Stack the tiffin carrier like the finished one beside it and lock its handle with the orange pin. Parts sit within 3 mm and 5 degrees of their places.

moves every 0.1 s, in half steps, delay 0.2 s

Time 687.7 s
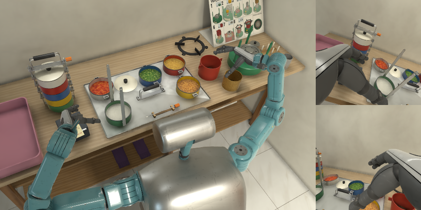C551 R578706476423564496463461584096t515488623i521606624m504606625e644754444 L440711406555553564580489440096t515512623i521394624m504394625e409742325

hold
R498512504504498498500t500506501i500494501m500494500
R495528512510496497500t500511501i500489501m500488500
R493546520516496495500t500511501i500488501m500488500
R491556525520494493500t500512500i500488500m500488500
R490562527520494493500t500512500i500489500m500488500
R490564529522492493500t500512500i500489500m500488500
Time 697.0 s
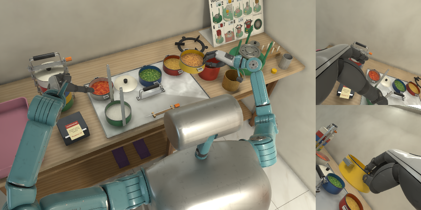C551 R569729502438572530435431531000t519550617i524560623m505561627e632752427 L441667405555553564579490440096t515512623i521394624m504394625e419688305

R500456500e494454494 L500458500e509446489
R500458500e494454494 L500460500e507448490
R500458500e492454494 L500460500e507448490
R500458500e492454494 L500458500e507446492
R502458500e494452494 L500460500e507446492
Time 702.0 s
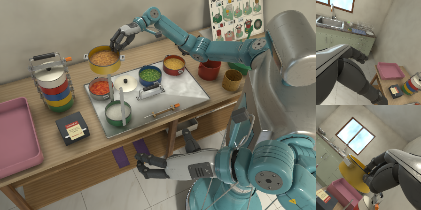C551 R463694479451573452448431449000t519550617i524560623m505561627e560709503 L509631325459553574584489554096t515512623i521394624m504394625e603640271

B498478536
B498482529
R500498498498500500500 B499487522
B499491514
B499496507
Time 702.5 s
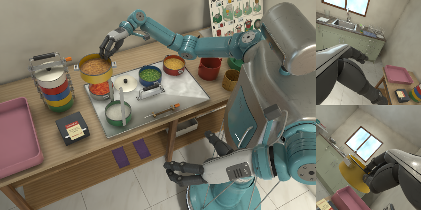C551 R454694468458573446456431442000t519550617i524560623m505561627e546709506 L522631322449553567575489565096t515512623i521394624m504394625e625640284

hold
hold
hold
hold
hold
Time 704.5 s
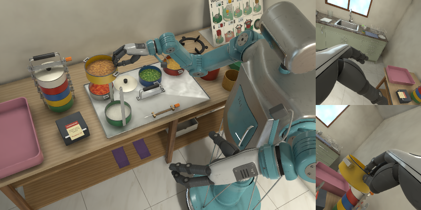C551 R468698461433573489428432489000t519550617i524560623m505561627e559731499 L524631322448553566574489567096t515512623i521394624m504394625e628640286

R527506486500538502500
R527506484500536500500
R527506484502534500500e495504454
R523502487502530502500e489494481
R519502491500524502500e486490497
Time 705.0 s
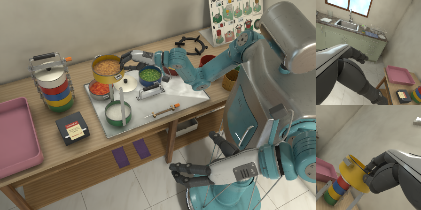C551 R475700458434574511427433514000t519550617i524560623m505561627e559737482 L524631322448553566574489567096t515512623i521394624m504394625e628640286

R514502495500516500500e486490501
R508502496502510500500e488492503
R504498498502506502500e494494502
hold
hold
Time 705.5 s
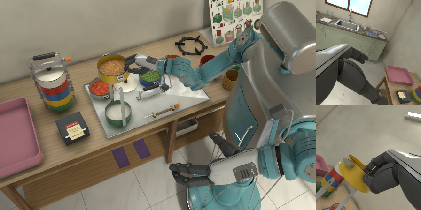C551 R479701456437574523431433526000t519550617i524560623m505561627e556735479 L524631322448553566574489567096t515512623i521394624m504394625e628640286

hold
R498516500
R496534502
R498544502502500500500
R500542502
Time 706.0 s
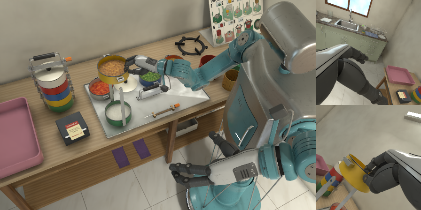C551 R479703456437574524431433526000t519550617i524560623m505561627e557735480 L524631321448553566574489567096t515512623i521394624m504394625e628640286

R502536500
R502528500
R502520500
R500516500
hold
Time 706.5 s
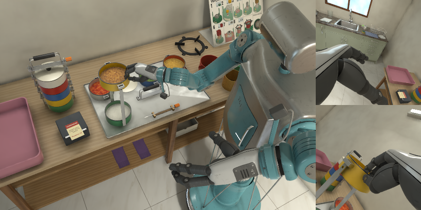C551 R478713457437574524430433525000t519550617i524560623m505561627e563739482 L524631322448553566574489567096t515512623i521394624m504394625e628640286

R500502500
hold
hold
R502518500e509504509
R500544498e523510515
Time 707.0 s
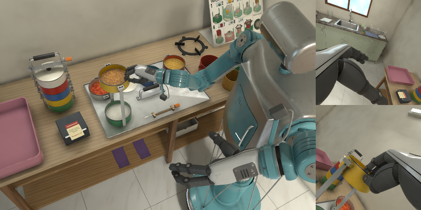C551 R478715457437574524430433525000t519550617i524560623m505561627e565740483 L524631322448553566574489567096t515512623i521394624m504394625e628640286

R500572500e537516518
R500590500e545518517
R502602500e547516515
R502604500e543512511
R502604500e537510508
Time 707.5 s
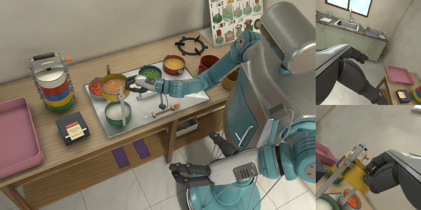C551 R478732457437574524431433525000t519550617i524560623m505561627e572743486 L524631322448553566574489567096t515512623i521394624m504394625e628640286

R502596500e528510502
R502582500e520506499
R502568498e512504497
R500548500
R500534500
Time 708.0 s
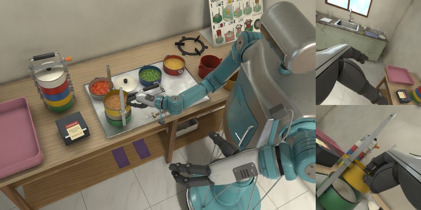C551 R478758457437574524431433525000t519550617i524560623m505561627e580746488 L524631322448553566574489567096t515512623i521394624m504394625e628640286

R502522500
R502516500
R502508500
hold
hold
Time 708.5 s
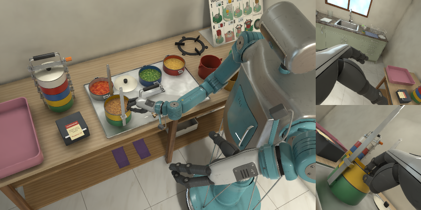C551 R478766457437574524431432525000t519550617i524560623m505561627e582746487 L524631322448553566574489567096t515512623i521394624m504394625e628640286

hold
R500502500500500500500t501508495i499493497m500493497
Rt500499500i500499500m500499500
Ri500501500m500501500
Rt500498501i500501500m500502500
Rt500498501i500502500
R500496500t500495501i500503500m500503499
R500478500t498482505i500510501m500509498
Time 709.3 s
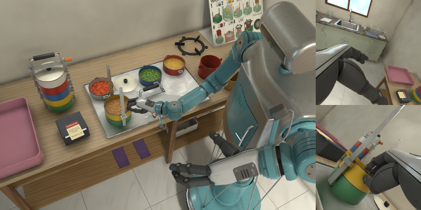C551 R478766456437574524431433525000t518549617i524563624m505563627e582746487 L524631321448553566574489567096t515512623i521394624m504394625e628640286

R500458504t497477506i498511501
R503438520500504500500t497482505i497507501m500504499
R508426538500506500500i497501501
R514428559500506500500i498497501e503490542
R517436577500506500500t500499501i499496500e508484558
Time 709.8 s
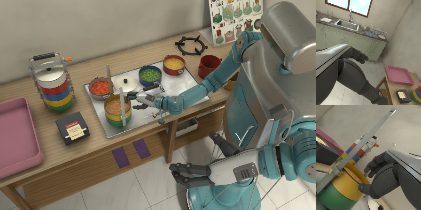C551 R479756459438574525431433527031t516527623i522574625m505571625e582746488 L524631321448553566574489567096t515512623i521394624m504394625e628640286

R517444589500508500500t500499501m500499500e514482563
R518454593500508500500e520478565
R518468597500506500500e528474570
R522480601500506500500e536470572
R528498600500506500500e548468569
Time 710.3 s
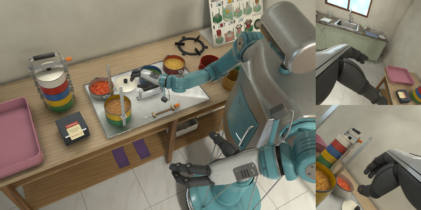C551 R484741481439574528433433531030t515524624i521570625m505569625e585742503 L524631321448553566574489567096t515512623i521394624m504394625e628640286

R532514596500506500500e560466562
R539532588500506502500e569468550
R549548579500506502500e574472538
R558560565500506500500e577480521
R563566552500506500500e574486505
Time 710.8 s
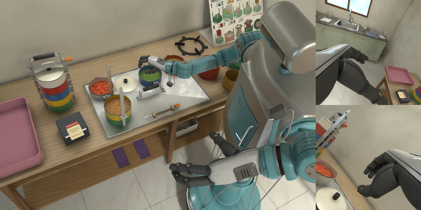C551 R493744507440574531435433534030t515524624i521570625m505569625e599733520 L524631322448553566574489567096t515512623i521394624m504394625e628640286

R565568540502506500500e572492494
R562564530502506500500e563496486
R555554523500506500500e551498483
R545544517500506500500e539498486
R531532512e525500488
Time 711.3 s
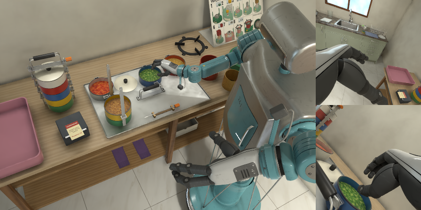C551 R510761519442574534436432537030t515524624i521570625m505569625e619729522 L524631321448553566574489567096t515512623i521394624m504394625e628640286

R520520505500502498500
R510510503
hold
hold
hold
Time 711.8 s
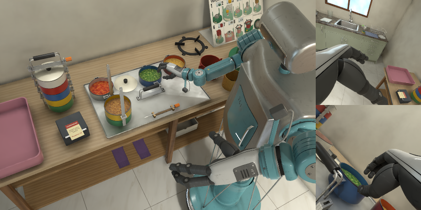C551 R516767521443574536437433539030t515524624i521570625m505569625e626729519 L524631321448553566574489567096t515512623i521394624m504394625e628640286

R498514498
R496528498
R496536500
R498536500
R502530500
R502520500
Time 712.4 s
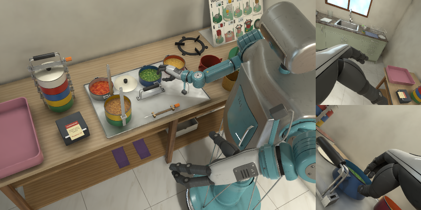C551 R516772521443574536437433539030t515524624i521570625m505569625e625731517 L524631321448553566574489567096t515512623i521394624m504394625e628640286

R500510500
hold
hold
hold
Rt501512501i501493501m499492501
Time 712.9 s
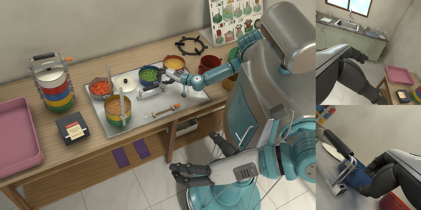C551 R516777521443574536437433539030t515524624i521570625m505569625e624733515 L524631322448553566574489567096t515512623i521394624m504394625e628640286

Rt503524495i501485496
Rt504528491i500485496m500491500
Rt505528488i499485495m500493499
Rt505526485i499486494m500494499
Rt505526483m500490497
R500498500500500502500t505525483
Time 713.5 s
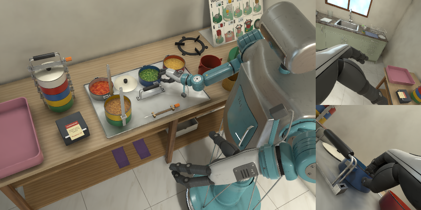C551 R516777521443574535437433539000t517545621i522560624m504562627e624732515 L524631322448553566574489567096t515512623i521394624m504394625e628640286

Rt504522485m501490496
R500498500t503519488i498486494
Rt503517490i498485494m501492497
hold
hold
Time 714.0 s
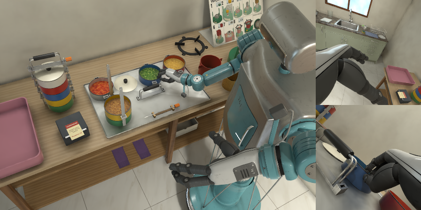C551 R516777521443574535437433539000t519551617i523562624m504560627e624732515 L524631322448553566574489567096t515512623i521394624m504394625e628640286

hold
hold
hold
R500496500
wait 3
R500478498e501492510
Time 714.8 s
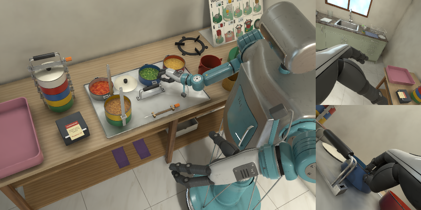C551 R516777521443574535437433539000t519551617i523562624m504561627e624732515 L524631322448553566574489567096t515512623i521394624m504394625e628640286

R496454494e501488516
R481430483502500502500e489492515
R466416470e473500512
R457412457502498502500e458508507
R455418449e448516499
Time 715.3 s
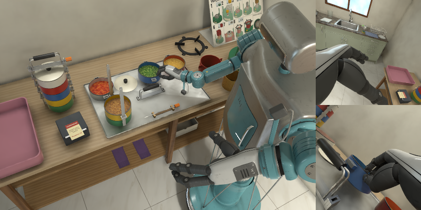C551 R514768519443574535437433539000t519551617i523562624m504560627e624731518 L524631322448553566574489567096t515512623i521394624m504394625e628640286

R454420443502498502500e439520492
R458418438502496502500e433522486
R464418436e431524480
R470418436
R474416433502496500500
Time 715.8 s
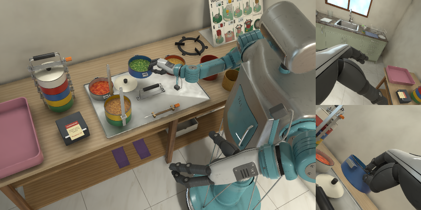C551 R502746506443574535436433537000t519551617i523562624m504560628e609735517 L524631322448553566574489567096t515512623i521394624m504394625e628640286

R478416433
R484418433e413512451
R488418431500498502500
R488418429500496500500
R488418427502496500500
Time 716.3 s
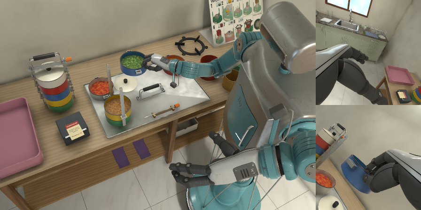C551 R495725488443574534435433536000t519551617i523562624m504560628e587740507 L524631322448553566574489567096t515512623i521394624m504394625e628640286

R485422425
R479430423502496502500
R465446424502496500500
R453462427500496500500
R450482441500496500500
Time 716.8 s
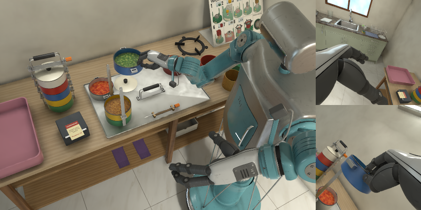C551 R491704468443575533433434533000t519551617i523562624m504560628e562738486 L524631322448553566574489567096t515512623i521394624m504394625e628640286

R453496457
R464502474500498502500
R477502485
R490500493
R496500498502498502500
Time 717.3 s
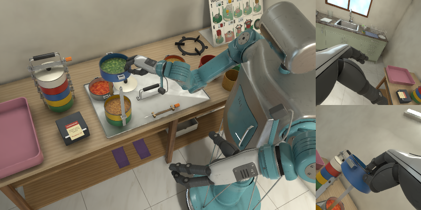C551 R479700454443576532431435531000t519551617i523562624m504560628e552732473 L524631322448553566574489567096t515512623i521394624m504394625e628640286

R500498500
hold
R502502500
R502516502502498502500
R502532506504496502500
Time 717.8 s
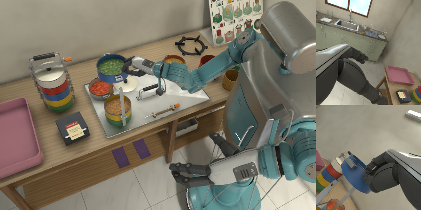C551 R477700453443575532431435530000t519551617i523562624m504560628e551732473 L524631322448553566574489567096t515512623i521394624m504394625e628640286

R502542506
R502544502502498502500
R502538500
R502528498
R500520500
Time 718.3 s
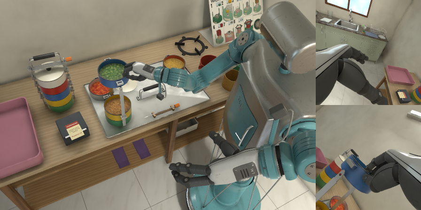C551 R478709454442575532430434528000t519551617i523562624m504560628e557736477 L524631322448553566574489567096t515512623i521394624m504394625e628640286

R500516500
R500508500
hold
hold
R502520500
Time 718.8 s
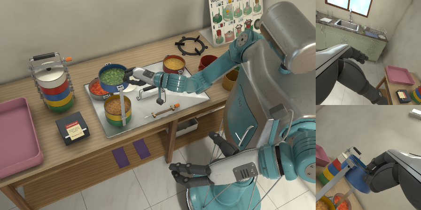C551 R478715454442575532430434528000t519551617i523562624m504560628e560738478 L524631322448553566574489567096t515512623i521394624m504394625e628640286

R502546500
R502572500e533518520
R502590500e540518524
R500602500e541518520
R500604500e539516514
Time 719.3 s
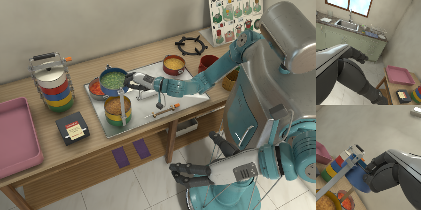C551 R478724454442575532430434528000t519551617i523561624m504560628e565741480 L524631322448553566574489567096t515512623i521394624m504394625e628640286

R502592498e531512508
R502574500498500498500
R500554500
R500540500
R500528500
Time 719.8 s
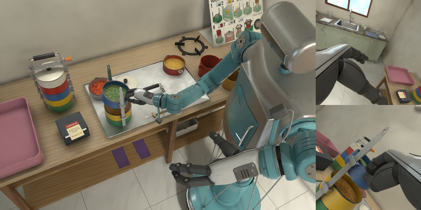C551 R478748454441574532431433528000t519553616i523562624m504562628e574744483 L524631321448553566574489567096t515512623i521394624m504394625e628640286

R500520500
R500514500
hold
R500506500
hold
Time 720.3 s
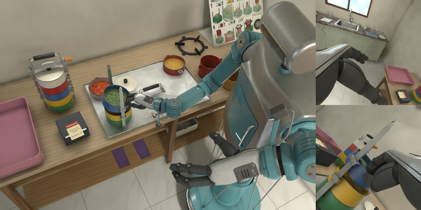C551 R478754454441574532431433528000t519554616i523562624m504562628e576745483 L524631321448553566574489567096t515512623i521394624m504394625e628640286

hold
Ri498488496
hold
R500496500500500500500
R500496500502500498500
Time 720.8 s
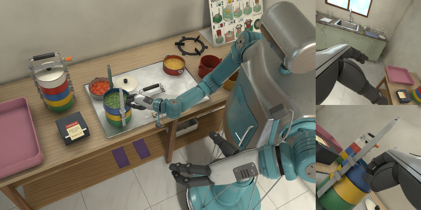C551 R478755454442575532430434528000t519553616i523563625m504562628e576745483 L524631322448553566574489567096t515512623i521394624m504394625e628640286

R500496500502500498500
R500498500500500498500
R500498500500500498500
R500498500500500498500
R502498500500498496500
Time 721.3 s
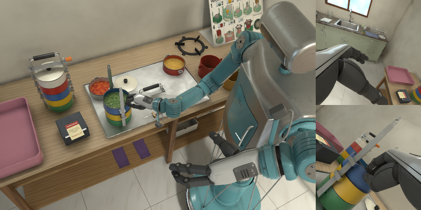C551 R478755454444577532428436528000t519554616i523563625m504562628e575745483 L524631322448553566574489567096t515512623i521394624m504394625e628640286

hold
R500500500500500498500
R500500500502500496500
hold
R500500500500500498500
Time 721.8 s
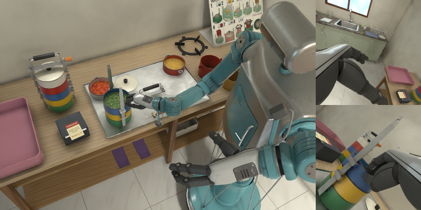C551 R478755454446579531426439528000t519554616i523563625m504562628e575745483 L524631322448553566574489567096t515512623i521394624m504394625e628640286

R500500500500500496500
R500500500500500496500
R500500500500500496500
hold
R500500500500500496500
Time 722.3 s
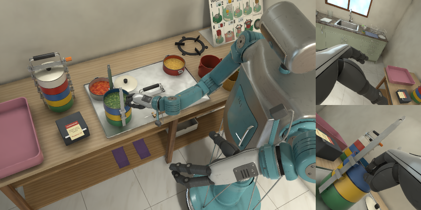C551 R478755454449580531424441527000t519554616i523563625m504562628e574744482 L524631321448553566574489567096t515512623i521394624m504394625e628640286

hold
R500502500502500496500
R500502500502500496500
R500502500500500496500
R500502500500500496500
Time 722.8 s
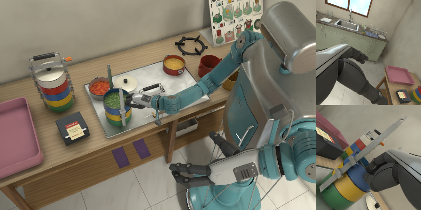C551 R478755454452582531422444527000t519554616i523563625m504562628e573744482 L524631321448553566574489567096t515512623i521394624m504394625e628640286

R500502500500500496500
R500502500500500496500
R500502500500500496500
R500502500500500496500
R500504500500500494500
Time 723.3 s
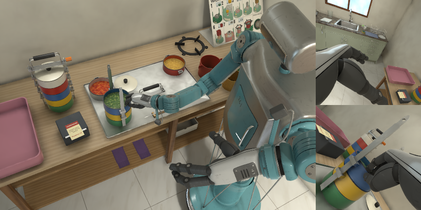C551 R478755454455584531420446527000t519554616i523563625m504562628e573744482 L524631321448553566574489567096t515512623i521394624m504394625e628640286

hold
R500498500500500502500
R498500500500500500500
hold
R500500500
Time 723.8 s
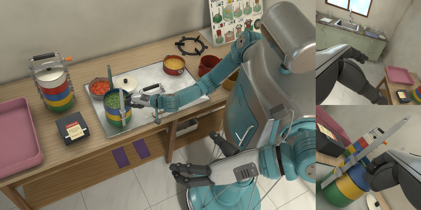C551 R478755454456584531419448527000t520554616i523563625m504562628e572744481 L524631321448553566574489567096t515512623i521394624m504394625e628640286

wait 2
R498500500t502512493i499489497m500492497
R498502500500500498500t501505497i500495499m500497499
Rt500499500i500501500m500501500
Rm500501500
Rt500498500i500501499m500502499
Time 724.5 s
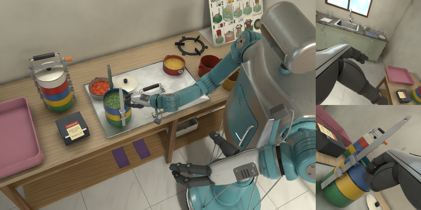C551 R478755454457585531418449527000t520554616i523564625m504562628e572744481 L524631321448553566574489567096t515512623i521394624m504394625e628640286

R500498500t500498500i500502499m500502499
R500482500t499491503i500504500m500505499
R502460502t497478507i499510501m500508499
R512438507t497477507i499508501m500505498
R527422514t497482505i499503500m500502498
R539420520t498490502i499498500m500499499
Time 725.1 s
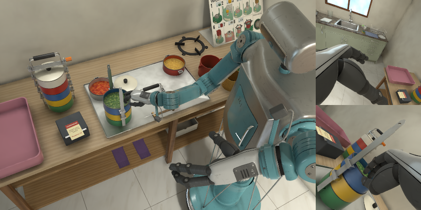C551 R479749454457585530418449527017t518539621i522572625m504570627e571743481 L524631321448553566574489567096t515512623i521394624m504394625e628640286

R543426521t499495501i499496500e493494514
R539440522i499496500
R533452518
R523468513
R514480507t500499500
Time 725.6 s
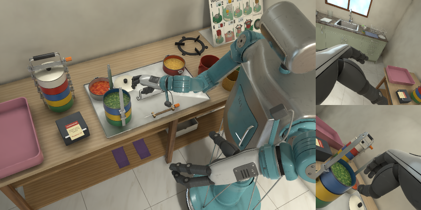C551 R489730459457585530418449527030t515525624i521570625m504570625e570742484 L524631322448553566574489567096t515512623i521394624m504394625e628640286

R506490504
R502496502
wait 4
R498502500
hold
hold
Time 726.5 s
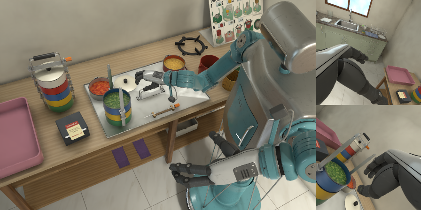C551 R492726461457585531418449527031t515524624i521569625m504570625e569742484 L524631322448553566574489567096t515512623i521394624m504394625e628640286

hold
B498503501
B494512504
B490519507
B491517507
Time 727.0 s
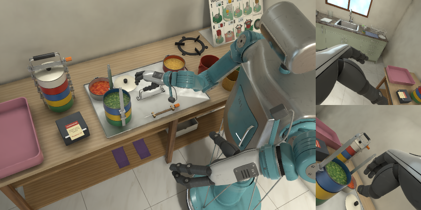C551 R492727460457585530418449527031t515524624i521569625m504570625e569742484 L524631321447554566574489567096t515512623i521394624m504394625e629640286

hold
hold
hold
hold
hold
